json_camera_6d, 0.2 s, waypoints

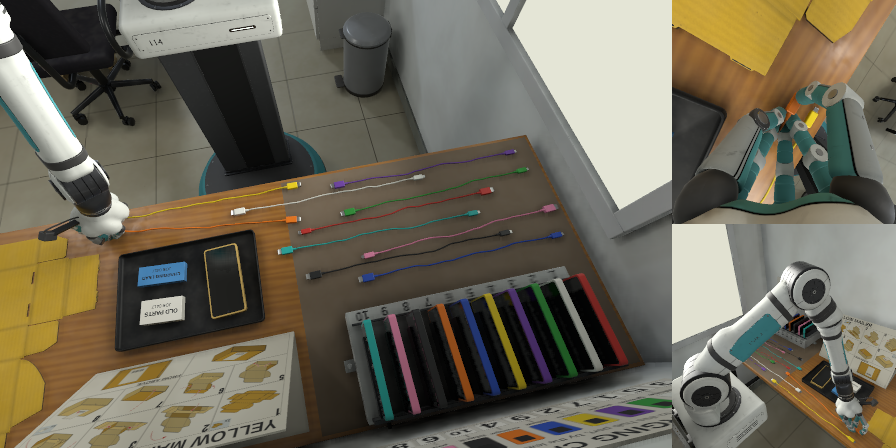R -542 19 824, -34 39 85, 17 -87 47, 0, tips 0 -9 148, 36 -13 147, 7 3 150, -3 7 151, -9 -2 151. Base. Camera 1599, -2 -39 -92
{"arm": {"position": [-0.542, 0.019, 0.824], "rotation": [-0.922, -0.310, -0.231, 0.175, -0.867, 0.466], "gripper": 0.000, "thumb": [0.000, -0.009, 0.148], "index": [0.036, -0.013, 0.147], "middle": [0.007, 0.003, 0.150], "ring": [-0.003, 0.007, 0.151], "little": [-0.009, -0.002, 0.151]}, "base": [0.000, 0.000, 0.000]}

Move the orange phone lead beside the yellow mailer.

{"arm": {"position": [-0.542, 0.019, 0.824], "rotation": [-0.922, -0.310, -0.231, 0.175, -0.867, 0.466], "gripper": 0.059, "thumb": [0.000, -0.043, 0.148], "index": [0.040, -0.013, 0.147], "middle": [0.024, 0.033, 0.148], "ring": [-0.024, 0.033, 0.148], "little": [-0.040, -0.013, 0.147]}, "base": [0.000, 0.000, 0.000]}
